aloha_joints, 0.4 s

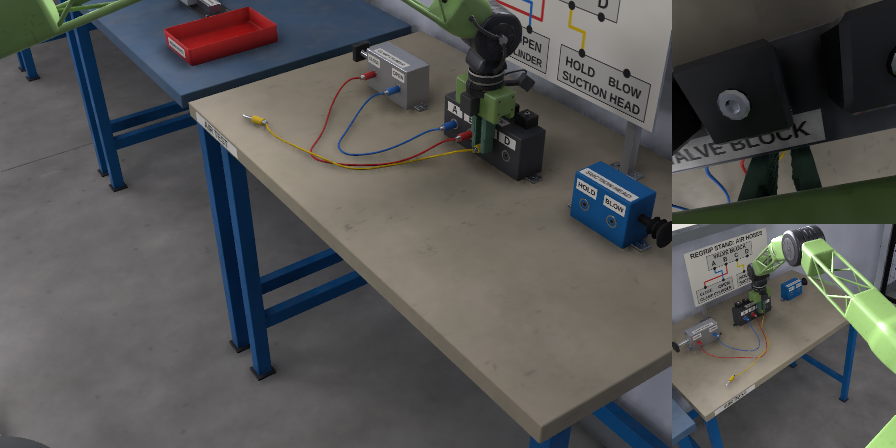R joints 13 70 58 0 51 -14, 1088 -242 31, 1 0 -100, 0 -100 0, 14. Torso joints 795. Base. Camera 179 -1289 853, 40 71 -58, 85 -52 -5
[0.232, 1.229, 1.012, 0.006, 0.895, -0.239, 0.13, 0.795, 0.000, 0.000, 0.000]

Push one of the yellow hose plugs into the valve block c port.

[0.233, 1.228, 1.014, 0.006, 0.894, -0.240, 0.23, 0.795, 0.000, 0.000, 0.000]
